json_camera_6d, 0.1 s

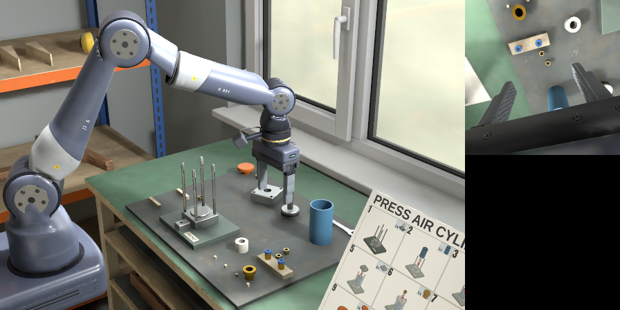R 96 82 1371, 1 92 40, -58 -32 75, 79. Base. Camera 826, -2 -92 -40
{"arm": {"position": [0.096, 0.082, 1.371], "rotation": [-0.811, 0.244, -0.532, -0.585, -0.318, 0.747], "gripper": 0.079}, "base": [0.000, 0.000, 0.000]}

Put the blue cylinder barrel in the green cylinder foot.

{"arm": {"position": [0.137, 0.084, 1.401], "rotation": [-0.811, 0.249, -0.529, -0.585, -0.317, 0.747], "gripper": 0.079}, "base": [0.000, 0.000, 0.000]}
